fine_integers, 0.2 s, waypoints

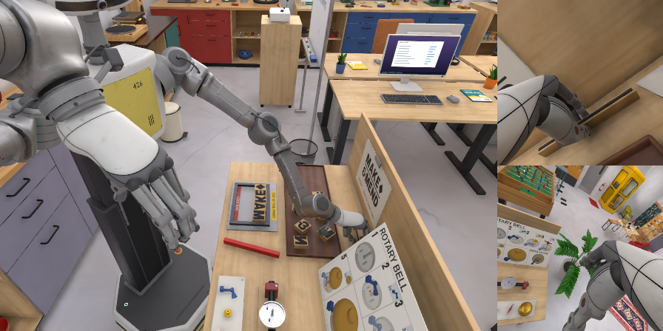R 596 -315 1484, 0 0 -100, 100 0 0, 104, tips 9 -10 133, 25 112 135, 7 113 135, -11 113 131. L 832 316 883, 33 17 -93, -82 -43 -37, 10, tips 16 -35 134, 26 -60 136, 7 -61 135, -11 -43 70. Base. Camera 852 -476 1776, -42 66 -62, 84 54 0
59635,-31494,148360,-22189,-22204,12,10370,876,-996,13308,2490,11223,13492,654,11267,13535,-1140,11307,13135,83215,31638,88324,-23938,14523,-2801,968,1591,-3463,13437,2552,-6022,13577,683,-6081,13535,-1103,-4345,7046,0,0,0

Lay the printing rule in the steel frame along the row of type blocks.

59697,-31402,148361,-22193,-22217,7,10370,877,-993,13308,2491,11221,13493,655,11266,13535,-1140,11305,13136,83215,31638,88724,-24043,14498,-2785,0,1809,-5367,12823,2332,-5004,13171,603,-5278,13103,-1100,-4343,6519,45,-32,9
